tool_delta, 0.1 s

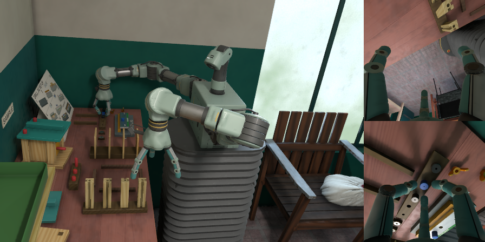R -361 909 1870, 0 100 0, 99 0 16, 36, tips 0 -26 146, 22 13 147, -23 13 147. L -23 657 974, 0 100 0, -18 0 98, 142, tips 0 82 147, 71 -41 147, -71 -41 147. Base. Camera 946, 5 44 90, 99 -10 0

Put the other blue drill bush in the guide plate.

R507497498500500500501t500501500i500500500m501500500 L500500500500500500500 B500500500
